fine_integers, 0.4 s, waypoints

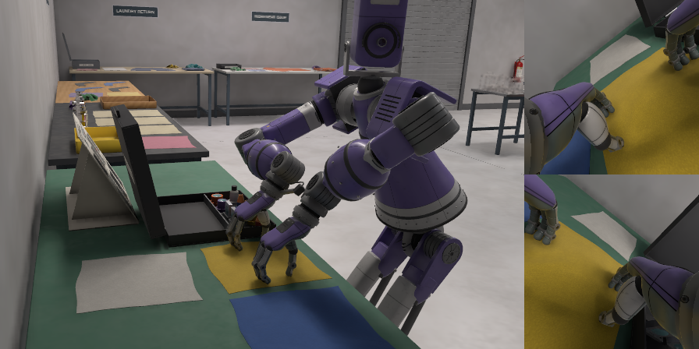R 443 62 15, 0 1 -100, 100 2 0, 50, tips 15 12 124, 21 76 125, 4 79 125, -13 75 122. L 440 236 15, 1 0 -100, -100 -2 -1, 50, tips 15 -13 124, 21 -79 126, 4 -77 125, -12 -76 122. Base. Camera 854 1246 556, -33 -90 -27, -94 34 3
44330,6234,1496,-21962,-22425,-96,5033,1488,1217,12448,2079,7623,12548,376,7877,12514,-1250,7486,12202,44029,23615,1481,-22358,21964,-78,5012,1457,-1309,12416,2070,-7909,12555,385,-7733,12521,-1242,-7586,12168,0,0,0

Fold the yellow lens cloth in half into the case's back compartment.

44293,6193,1211,-22151,-22246,-66,3258,1490,1306,12445,2076,6862,12557,375,7304,12519,-1249,6555,12200,43937,23657,1173,-22405,21985,-22,2981,1469,-1885,12421,2067,-7299,12560,384,-7034,12534,-1240,-6774,12167,6,2,0
